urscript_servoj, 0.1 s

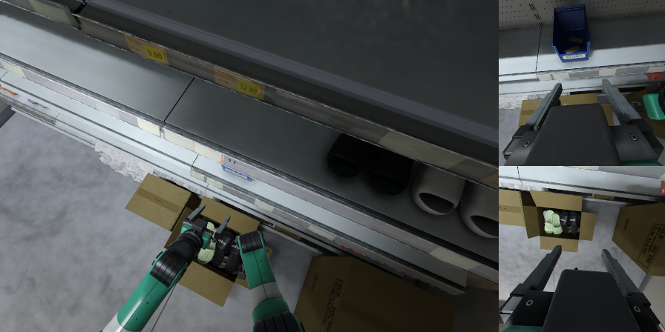R joints -40 30 25 0 -55 40, 274 27 982, 0 0 -100, 0 -100 0, 80. L joints -8 -21 106 -8 -42 12, 317 175 1107, 68 -1 -73, -1 -100 0, 80. Torso joints 636. Base. Camera 251 23 1847, 33 15 -93, 41 -91 0
servoj([-0.6914, 0.5301, 0.4296, 0.0001, -0.9594, 0.6915]) # right
rq_move(0) # right
servoj([-0.1473, -0.3718, 1.8568, -0.1370, -0.7402, 0.2073]) # left
rq_move(0) # left
set_torso([0.636])
set_base([0.000, 0.000, 0.0000])

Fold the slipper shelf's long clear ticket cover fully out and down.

servoj([-0.6917, 0.5297, 0.4306, 0.0000, -0.9601, 0.6917]) # right
servoj([-0.1942, -0.3352, 1.9818, -0.1958, -0.7771, 0.2545]) # left
